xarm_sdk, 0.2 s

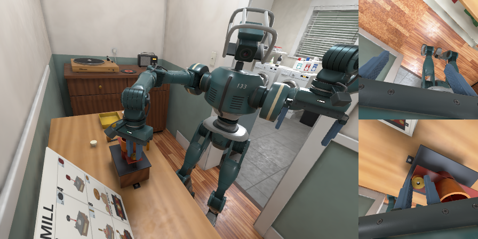R 610 -118 135, -1 -1 -100, 23 -97 1, 23. L 357 312 316, 0 0 -100, 0 -100 0, 110. Base. Camera 912 220 529, -76 -45 -47, -56 82 13
right.set_servo_cartesian([610.2, -118.4, 135.1, 179.4, 0.5, 13.1])
right.set_gripper_position(180)
left.set_servo_cartesian([356.9, 312.0, 316.1, -180.0, 0.0, 0.0])
left.set_gripper_position(850)
base.move(0.0, 0.0, 0.0)

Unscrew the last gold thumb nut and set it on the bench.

right.set_servo_cartesian([610.2, -118.4, 135.1, 179.8, 0.8, 43.6])
right.set_gripper_position(104)
left.set_servo_cartesian([357.0, 312.1, 316.1, -180.0, 0.0, 0.0])
base.move(-0.1, -0.1, 0.0)
